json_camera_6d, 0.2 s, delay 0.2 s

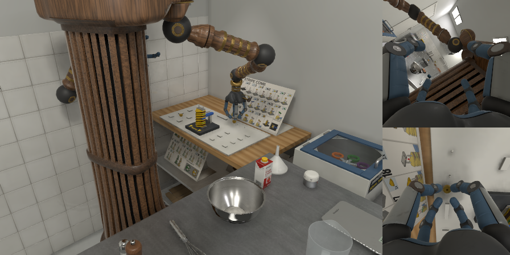R 292 -77 1956, 3 90 44, -100 0 6, 36, tips 0 -28 179, 28 0 179, 0 28 179, -28 0 179. L -255 -428 1647, 65 2 -76, 1 -100 -1, 138, tips 0 79 179, 78 0 179, 0 -79 179, -78 0 179. Base. Camera 1714, -2 -90 -44
{"right": {"position": [0.292, -0.077, 1.956], "rotation": [-0.055, 0.438, -0.897, -0.998, -0.001, 0.060], "gripper": 0.036, "thumb": [0.000, -0.028, 0.179], "index": [0.028, 0.000, 0.179], "middle": [0.000, 0.028, 0.179], "ring": [-0.028, 0.000, 0.179]}, "left": {"position": [-0.255, -0.428, 1.647], "rotation": [0.761, 0.004, 0.649, 0.015, -1.000, -0.011], "gripper": 0.138, "thumb": [0.000, 0.079, 0.179], "index": [0.078, 0.000, 0.179], "middle": [0.000, -0.079, 0.179], "ring": [-0.078, 0.000, 0.179]}, "base": [0.000, 0.000, 0.000]}

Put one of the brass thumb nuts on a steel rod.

{"right": {"position": [0.290, -0.053, 1.967], "rotation": [-0.063, 0.443, -0.894, -0.998, -0.011, 0.065], "gripper": 0.033, "thumb": [0.000, -0.025, 0.179], "index": [0.026, 0.000, 0.179], "middle": [0.000, 0.026, 0.179], "ring": [-0.026, 0.000, 0.179]}, "left": {"position": [-0.255, -0.428, 1.646], "rotation": [0.761, 0.004, 0.648, 0.014, -1.000, -0.010], "gripper": 0.138, "thumb": [0.000, 0.079, 0.179], "index": [0.079, 0.000, 0.179], "middle": [0.000, -0.079, 0.179], "ring": [-0.079, 0.000, 0.179]}, "base": [0.000, 0.000, 0.000]}
